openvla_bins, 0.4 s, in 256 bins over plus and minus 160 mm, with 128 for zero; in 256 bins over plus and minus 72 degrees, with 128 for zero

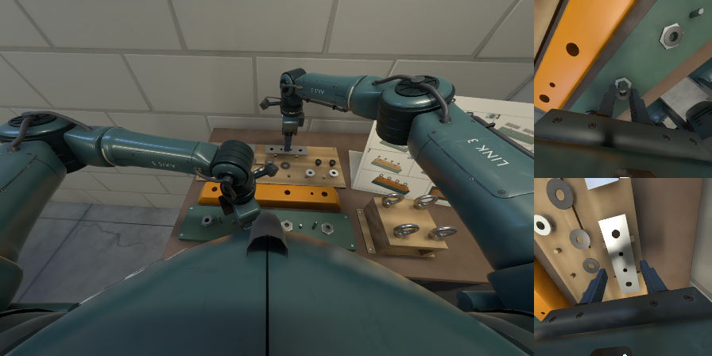R 74 -132 652, 0 62 78, 7 -78 62, 58. L -56 105 464, 0 62 78, 43 71 -56, 25. Base. Head 0 52. Camera 1333, 0 -62 -79

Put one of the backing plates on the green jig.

128 136 138 128 128 128 134 128 133 135 128 128 128 36 128 128 128 128 128
